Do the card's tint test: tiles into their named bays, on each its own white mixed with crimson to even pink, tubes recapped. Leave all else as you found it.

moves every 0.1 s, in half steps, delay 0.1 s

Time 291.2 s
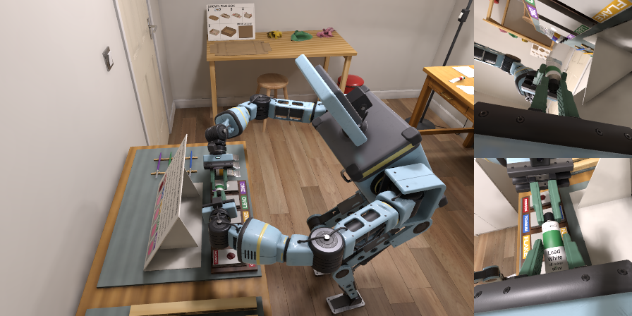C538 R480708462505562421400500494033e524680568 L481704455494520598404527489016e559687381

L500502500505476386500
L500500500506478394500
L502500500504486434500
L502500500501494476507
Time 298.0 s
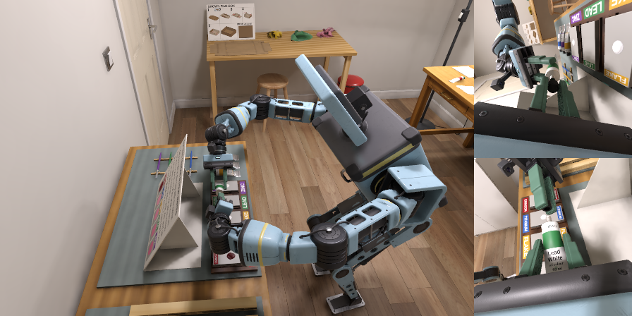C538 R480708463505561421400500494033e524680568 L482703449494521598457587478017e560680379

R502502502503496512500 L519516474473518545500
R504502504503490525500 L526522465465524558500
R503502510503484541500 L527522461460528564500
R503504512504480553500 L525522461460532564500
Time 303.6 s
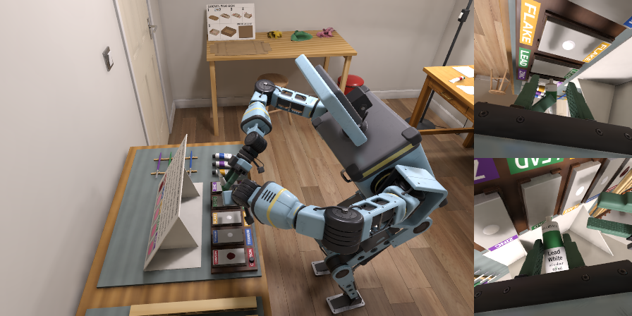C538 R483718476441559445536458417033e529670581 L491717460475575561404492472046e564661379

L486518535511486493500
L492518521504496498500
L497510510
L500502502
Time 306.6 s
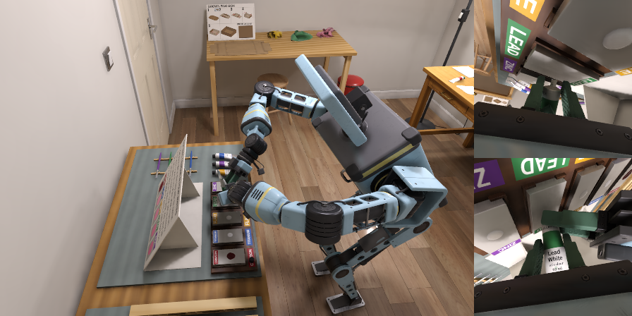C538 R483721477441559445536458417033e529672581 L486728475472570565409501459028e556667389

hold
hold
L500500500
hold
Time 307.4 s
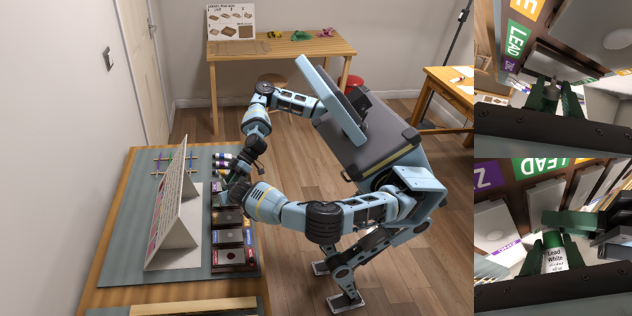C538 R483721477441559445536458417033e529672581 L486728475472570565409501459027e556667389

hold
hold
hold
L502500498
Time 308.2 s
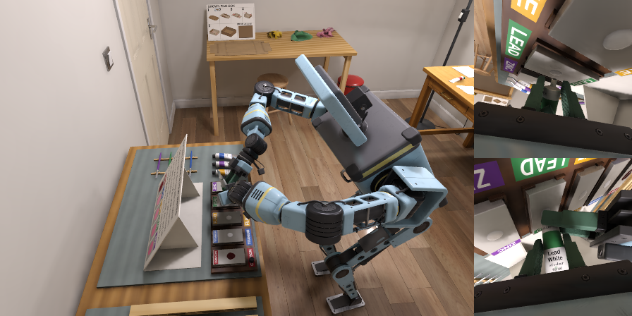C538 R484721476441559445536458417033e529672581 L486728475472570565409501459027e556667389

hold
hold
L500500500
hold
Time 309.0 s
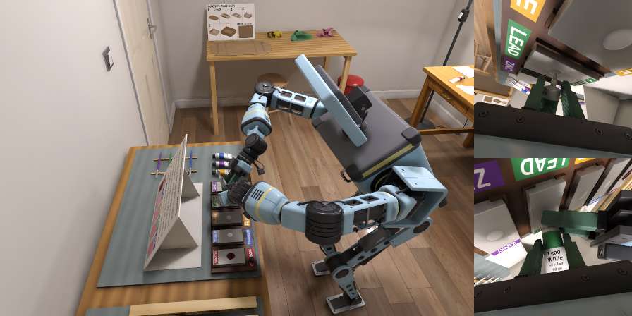C538 R483721476441559445536458417033e529672581 L486728475472570565409501459027e556667389

hold
hold
hold
L500500498500502500510
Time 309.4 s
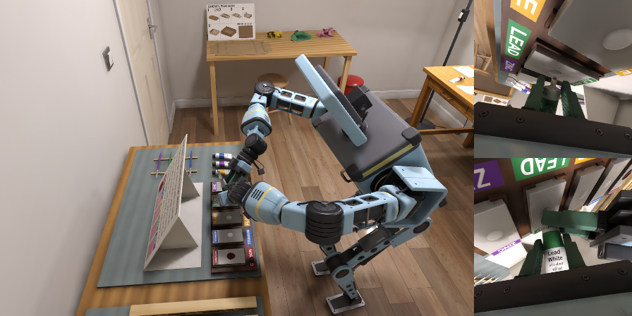C538 R483721477441559445536458417033e529672581 L486728475472570565409501459027e556667389

hold
L500500500
hold
hold
hold
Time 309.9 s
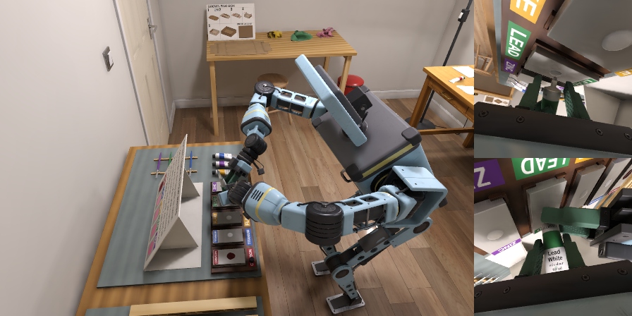C538 R483721477440559445536458417033e529672581 L486728475473570565408502460037e556668389

R500502500 L502494496
R500506500 L506484487
R500506500 L511474473498502502497
L517468460495506506496
R500490500 L520476446487518511497
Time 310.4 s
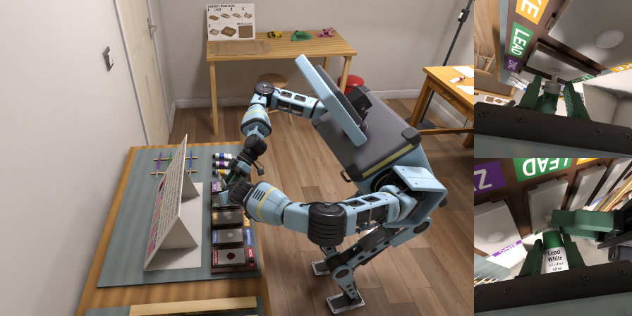C538 R483722477440559445536458417033e529672581 L488724471472571565408500461033e559665384

R500472500 L522488432472536519500
R500458498495502493500e508468503 L525500424461550526497
R499454494486508482500 L525506418459556527500
R497462490476516465500 L526508416459560525500
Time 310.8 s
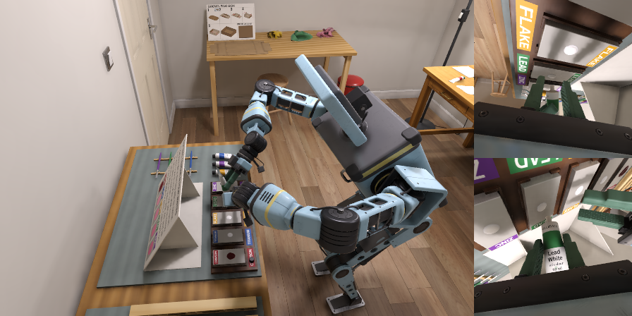C538 R483717476441559444535456417033e530669581 L492722458477579557403482485028e564662379

R496480483465522450500 L525508418459562522500
R494492481460526441500 L525508418460566520500
R496496483461528435500 L526506416460568516500
R496496481463528433500e494516495 L526506416462568512500
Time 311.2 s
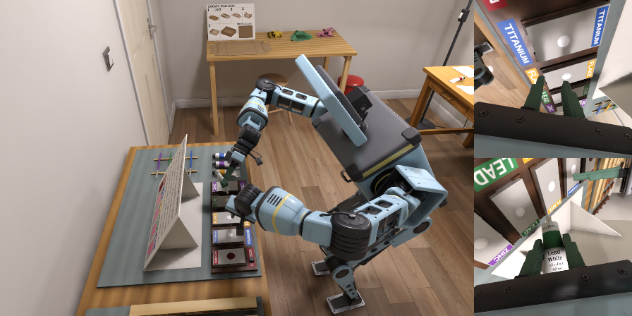C538 R482711473453563438502431428033e529669581 L498723440485591539413469538028e568661373

R496496481466528432500e493514489 L526506416465570510500
R496494481470530432500e490520483 L528506417467572506500
R496494481474530429500e490526483 L526504414468572500500
R498498482478530427500e489522477 L525508418470570497500
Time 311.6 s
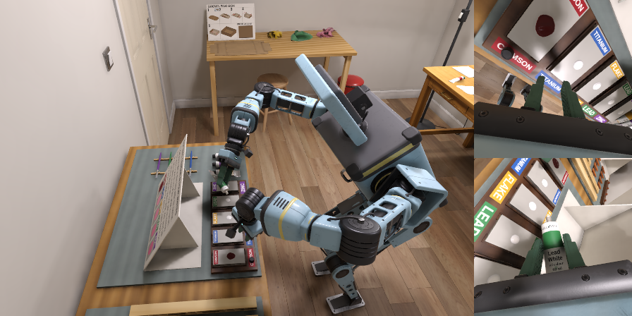C538 R481710469471565429451427453033e528672579 L504725422492598519448479583028e572660369

R496494483482530427500 L520510428474564497500
R498496484486528428500 L516516449480546496500
R496494483488530426500 L509520473490524497500
R496494483494526433500 L503516490496508500500
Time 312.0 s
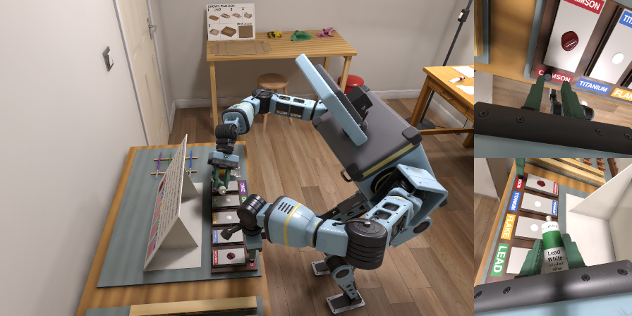C538 R481709465491565424411461478033e526677573 L508727406500600502490498599028e575660367

R497494488496518449500
R501496492497512470500
R500500498497506488500 L500500502
hold
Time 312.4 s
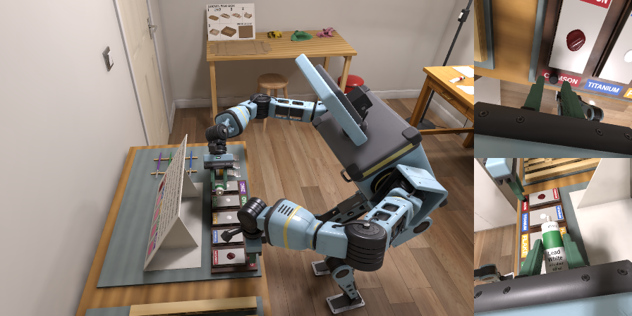C538 R480708463504562422400499493033e524679568 L509729405500600500493500600028e575661366

R500500502500500500500
R500498500
hold
L500504500
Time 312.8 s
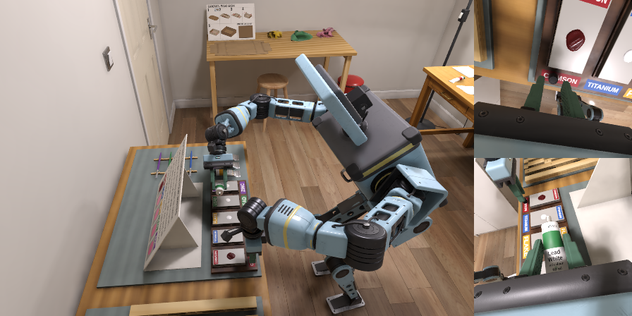C538 R480708463505562421400500494033e524679568 L509729405500600500493500600028e575661366

R500500500 L500512500
L500520500
L500524500
L500524500
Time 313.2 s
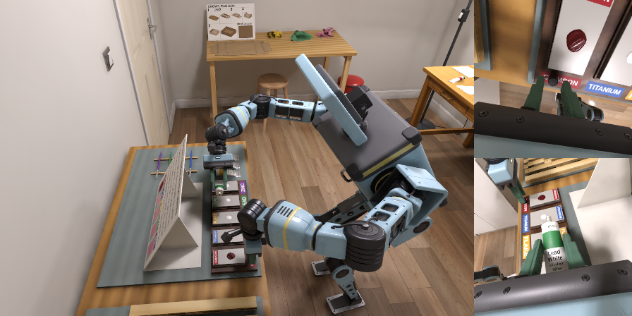C538 R480708462505562421400500494033e524679568 L509732405500600500493500600028e574662366

L500518500
L500508500
hold
L500502500500500500497
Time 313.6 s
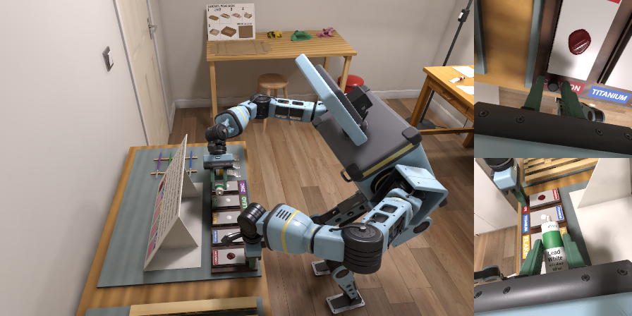C538 R480708462505562421400500494033e524679568 L509735405500600500493500600028e574664366

hold
L500502500500500500497
hold
L500502500500500500497
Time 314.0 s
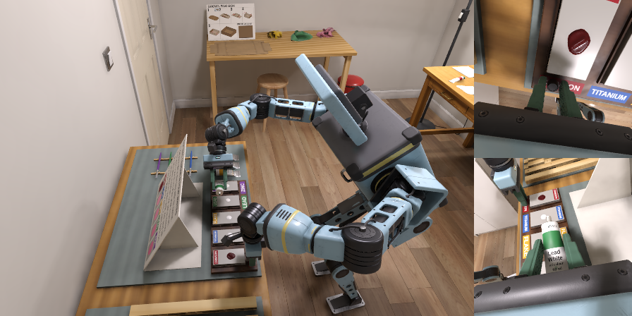C538 R480708463505562421400500494033e524679568 L509735405500600500493500600023e574664366

hold
L500502498500500500497
hold
L502502498500500498497
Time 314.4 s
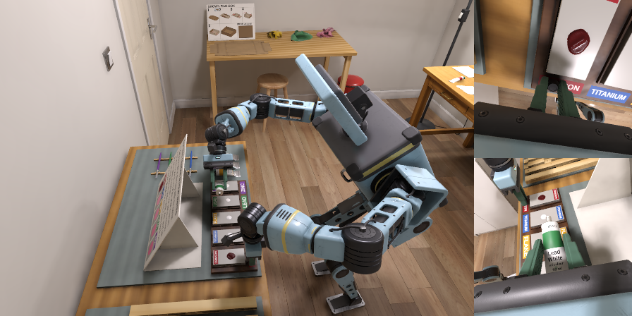C538 R480708463505562421400500494033e524679568 L509735405499600500493500600017e574664366

hold
L500502500500500500497
hold
hold
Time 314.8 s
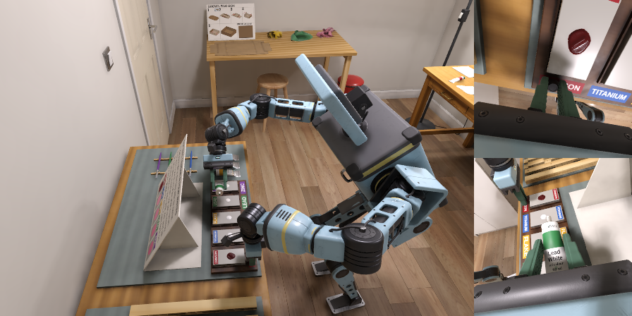C538 R480708463505562421400500494033e524679568 L509735405500600500493500600017e574664366

L500484500e502484504
L500466500500498498500e501478506
L495450507504488498500
L490448515512474497500
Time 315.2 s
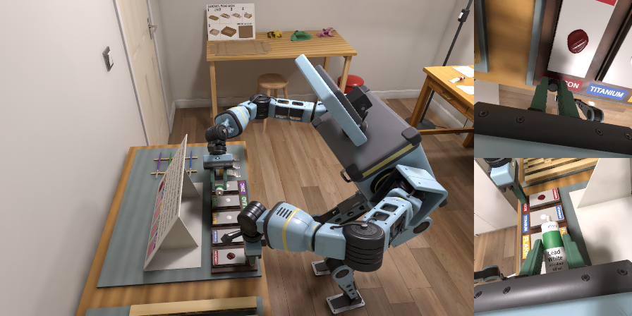C538 R480708462505562421400500494033e524679568 L509731405500600501492499600017e574661367

L485460524523454495500
L480476534531438491500
L475484539533434490500
L473482539534432488500
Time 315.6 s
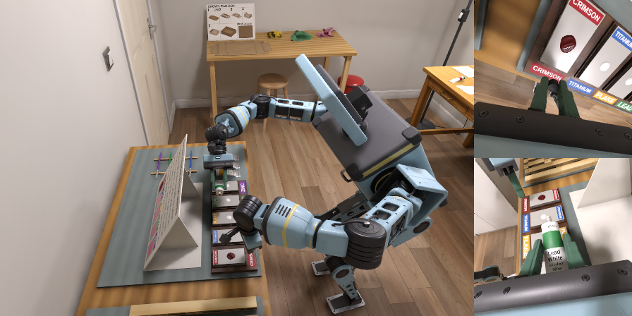C538 R480708462505562421400500494033e524680568 L505723411501598520456483588017e574662367

L475482539534434482500e491508505
L478482538535436476500
L476480537535438472500
L476480537536438470500
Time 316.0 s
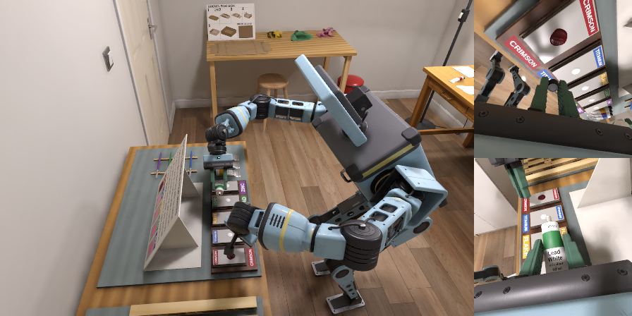C538 R480708462505562422400500494033e524680568 L500719419500591542421474555017e572664368

L476482537534442466500
L476480537535444462500
L476480537535448458500
L476478535535452454500
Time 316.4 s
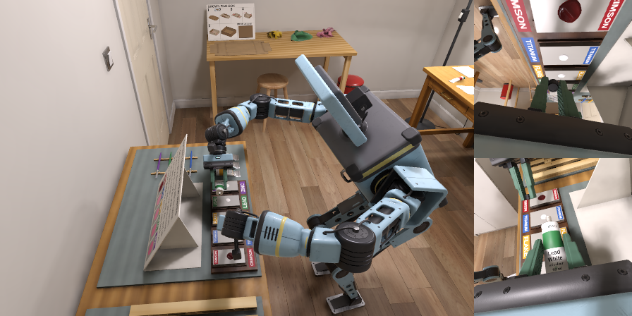C538 R480708463505562421400500494033e524680568 L495715427498577564401490509017e570668369

L476478535536454450500
L476478535536454450500
L476478535536460446500
L476476533539464442500
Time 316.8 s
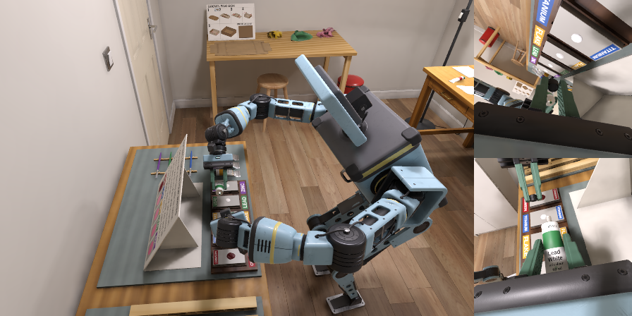C538 R480708463505562422400500494033e524680568 L490710435497557582407528477017e566672372

L476476533537470440500
L476478533537474440500
L478480536534476446500e482522520
L480484536530480453500e488514517
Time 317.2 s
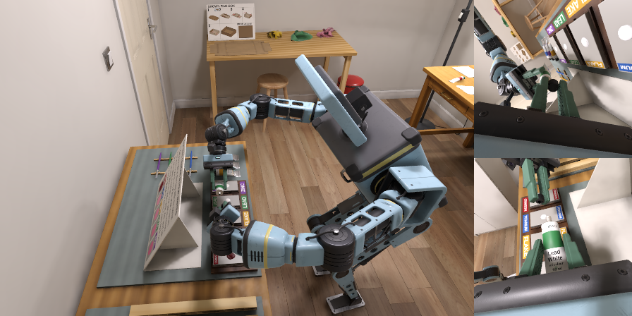C538 R480708462505562422400500494033e524680568 L484705442497533594437572472017e562678376

L488492531518488470500
L493500523507494489500
L498502514502498498500
hold
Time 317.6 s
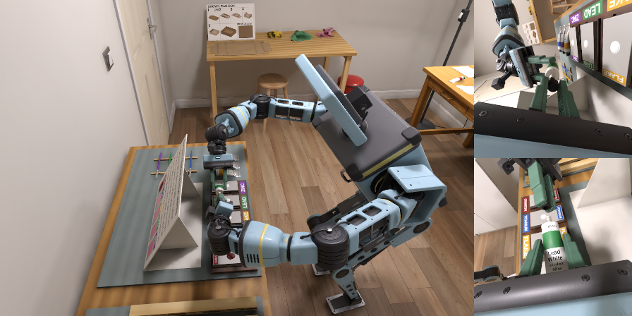C538 R480708462505562421400500494033e524680568 L481703449493520598459589479017e560681379

hold
hold
L499502506
L499502512
L500504516
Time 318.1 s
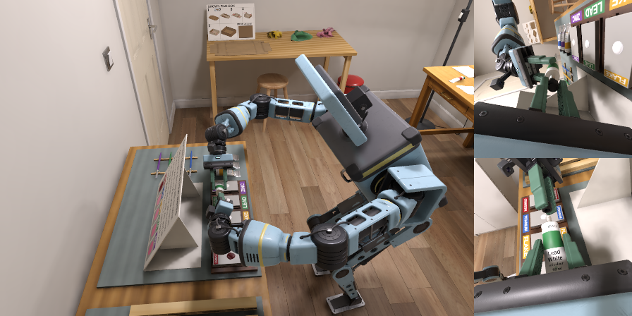C538 R480708462505562421400500494033e524680568 L481703450493520598459589479017e560681379

L500504516
L498502514
L499500512
L499502510
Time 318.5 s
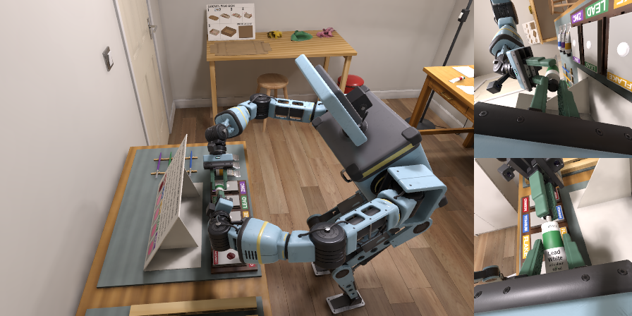C538 R480708463505562422400500494033e524680568 L481704453493520598459589479017e559681380

hold
L501502508
L501502508499502508500
L501502508497510548500
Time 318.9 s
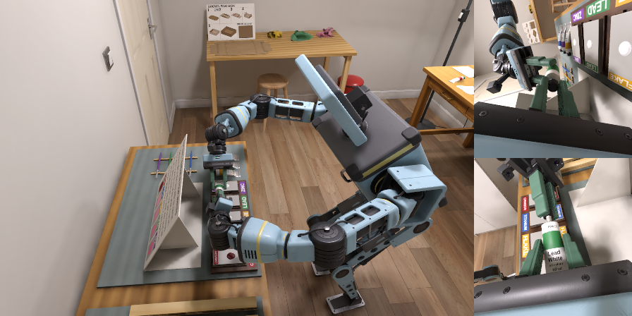C538 R480708463505562422400500494033e524680568 L481704454493520598459589479017e559681381

L501502506494520590500
L501502506491524610500
L500500502491524616500
L500500500493524614500
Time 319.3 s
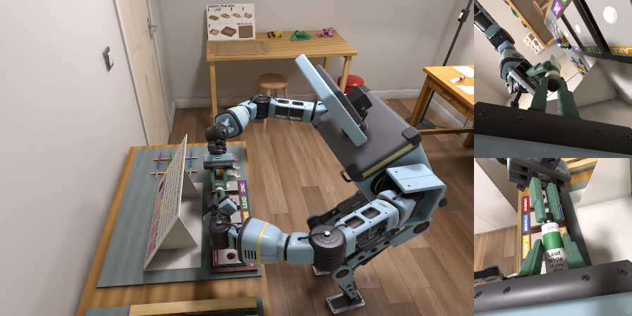C538 R480708463505562422400500494033e524680568 L481704455493520598416552484017e559685380

L500500500493524614500
L500500500493524612500e502518500
L500500500491524612500
L500500500493524614500
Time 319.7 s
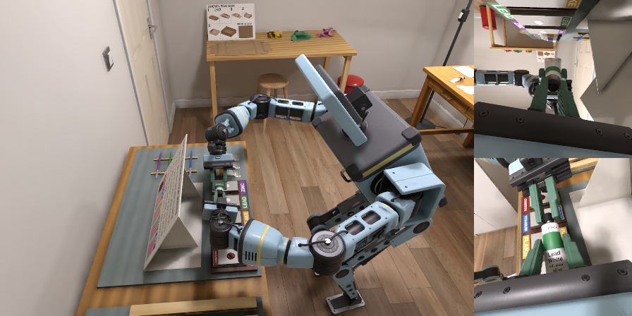C538 R480708462505562421400500494033e524680568 L481704455494520598405470500017e559690380

L500500500493524614500
L500500500493524614500
L500500500493524614500
L500500500493524614500
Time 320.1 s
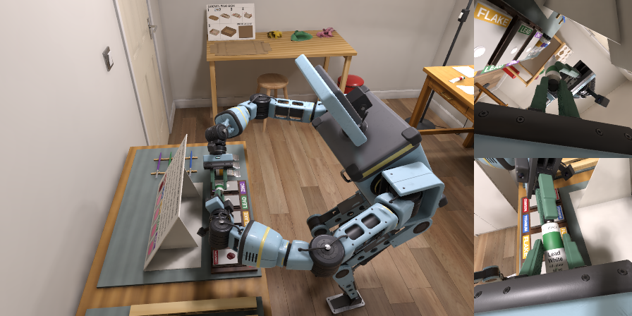C538 R480708462505562421400500494033e524680568 L481704455494520598473405518017e560697381

L500500500493524614500e502516504
L500500500493524614500
L500500500493524614500
L500500500493524614500
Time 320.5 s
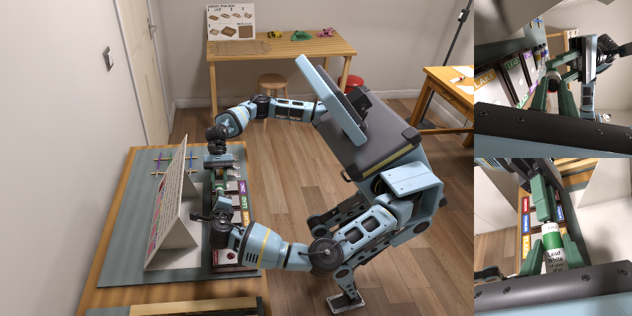C538 R480708462505562421400500494033e524680568 L481704455494520598547414521017e560699382

L500500500493524614500
L500500500493524614500
L500500500493524614500
L500500500493524614500e499512506
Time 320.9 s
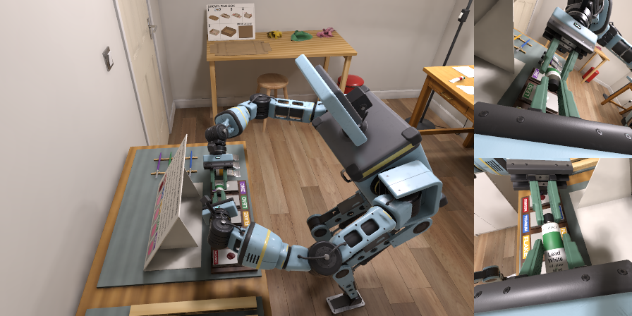C538 R480708462505562421400500494033e524680568 L481704455494520598598481510017e560704384

L498498500493524614500
L498498500493524614500
L500500500493524614500
L500500500493524614500
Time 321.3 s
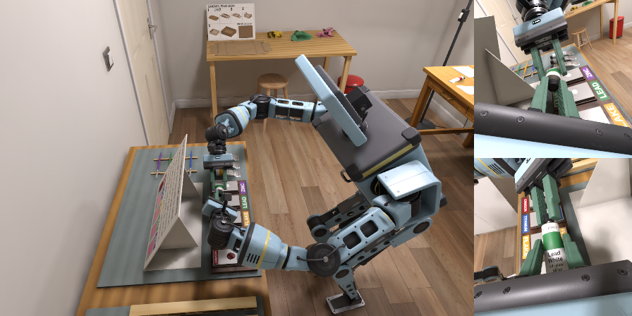C538 R480708462504562421400500494033e524680568 L481704455494520598578562492017e559707386

L500498500494522606500
L500500500496512566500
L500500500497504524500
hold
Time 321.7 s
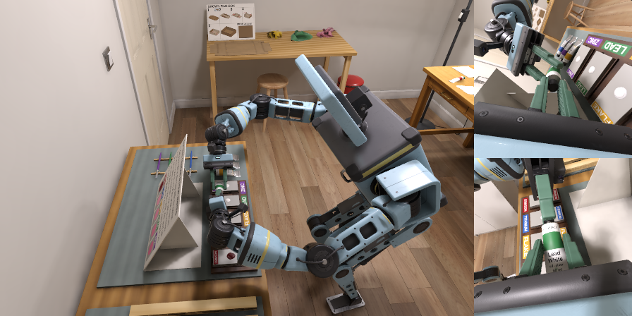C538 R480708462505562421400500494033e524680568 L481704455493520598517597482017e559710388

L498498500500500500500
hold
hold
L500500500500500500506
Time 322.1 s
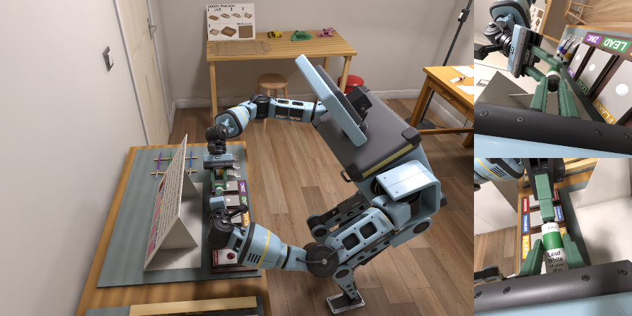C538 R480708462505562421400500494033e524680568 L481704455494520598516597481017e559710388

hold
hold
hold
L500500500501498492500
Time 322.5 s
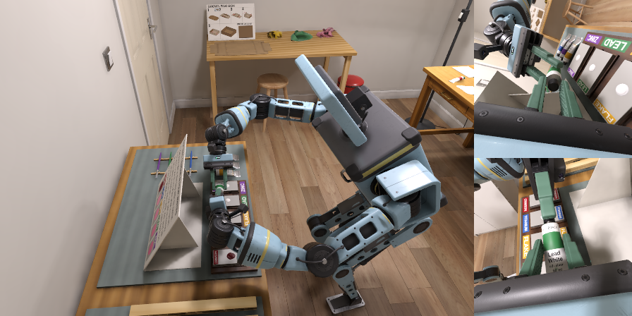C538 R480708462505562422400500494033e524680568 L481704455494520598516597481023e559710389

L500500500503490452500
L500500500506480410500
L500500500508476392500e504482484
L502500500507476388500
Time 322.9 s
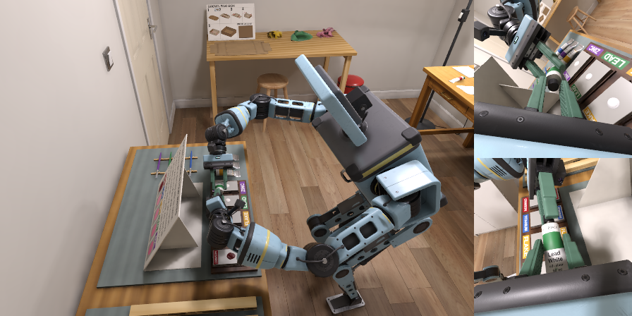C538 R480708463505562421400500494033e524680568 L481704455493520598549586486023e559709388

L500500498507476386500
L500500500507476384500
L500500500509476386500
L500500500509476386500
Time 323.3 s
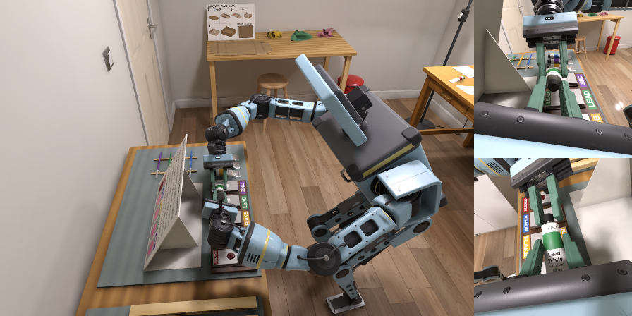C538 R480708462505562421400500494033e524680568 L481704455494520598598519502023e559705385

L502500500507476388500
L500500500507476386500
L500500500507476386500
L500500500507476384500e499476490
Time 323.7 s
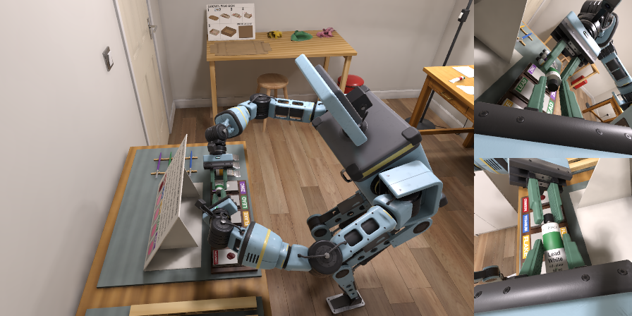C538 R480708462505562421400500494033e524680568 L481704455494520598577439517023e560702383

L500500500507476386500
L500500498507476388500
L500500500507476386500
L500500500507476386500
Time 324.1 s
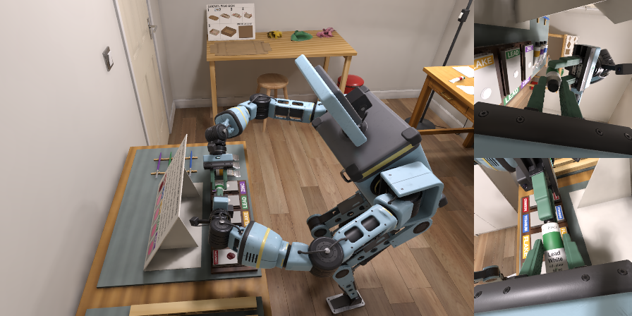C538 R480708462505562421400500494033e524680568 L481704455494520598500402520023e559697382

L500500500507476386500
L500500500507476386500e500472496
L502500500507476386500
L500500498507476388500
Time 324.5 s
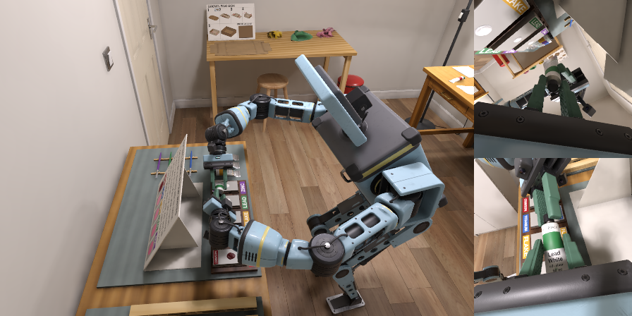C538 R480708462505562421400500494033e524680568 L481704455494520598423437508023e559692381

L500500500507476386500
L500500500507476386500
L500500500507476386500
L500500500507476386500
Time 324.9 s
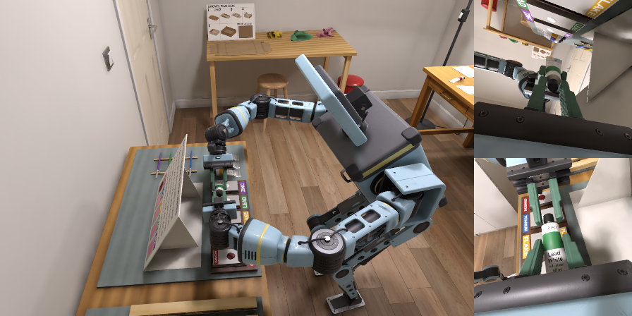C538 R480708462505562421400500494033e524680568 L481704455493520598402516490023e559687380

L500500500509476386500
L500500500508478394500e497472506
L500500500504486434500
L500498500501496476500
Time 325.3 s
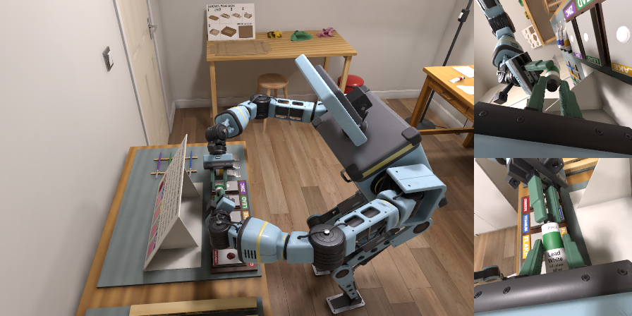C538 R480708462505562421400500494033e524680568 L481704455493520598449584480023e559682381

hold
hold
L500500500500500502497
hold
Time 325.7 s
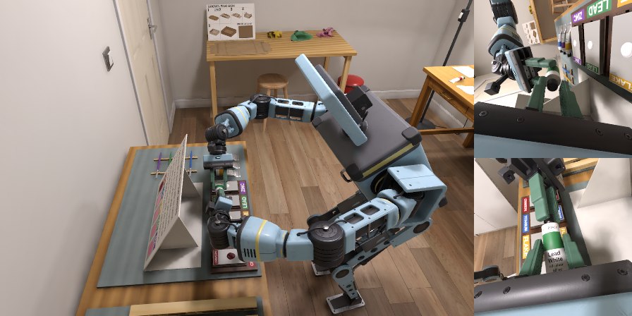C538 R480708462505562421400500494033e524680568 L481704455494520598459589479023e558681382

L502500500500500500497
hold
L500500500499502508500
L500500502497510548500
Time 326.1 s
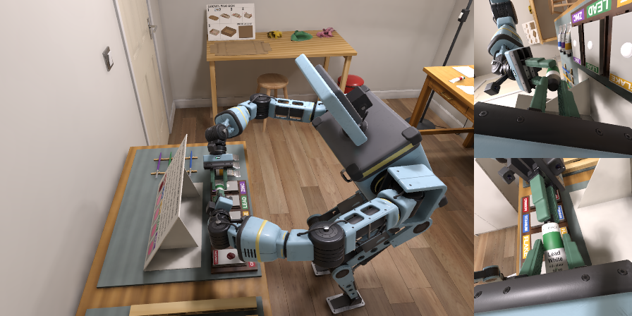C538 R480708462505562422400500494033e524680568 L481704455493520598459589479018e559681381

L500500502494520592500
L500500500493524612500
L500500500493524614500
L500500500493524616500
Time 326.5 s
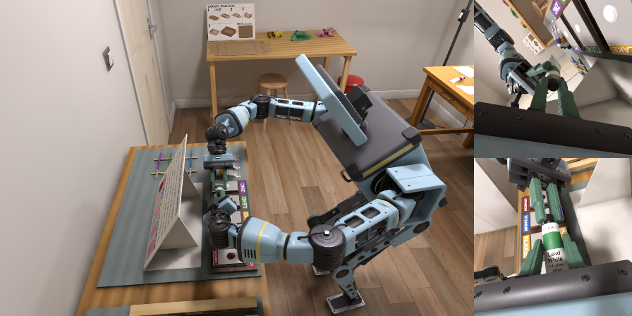C538 R480708463505562421400500494033e524680568 L481704455493520598416551484018e559685381

L500500500493524616500
L500500500493524616500
L500500500493524616500
L500500500493524616500e498516502
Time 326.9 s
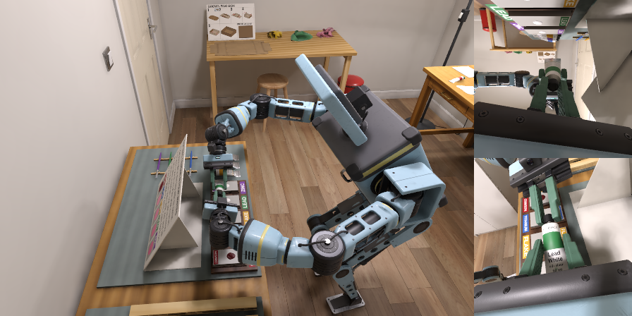C538 R480708463505562421400500494033e524680568 L481704455493520598406467500018e559691381

L500500500493524616500
L500500500491524616500
L500498500491524616500
L500500500493526616500
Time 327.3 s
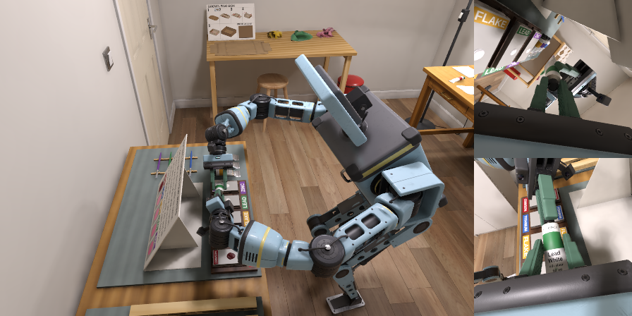C538 R480708462505562421400500494033e524680568 L481704455493520598466408517018e560695381

L500500500493526614500
L498500502493524614500
L500500500493524616500
L500500500493524616500
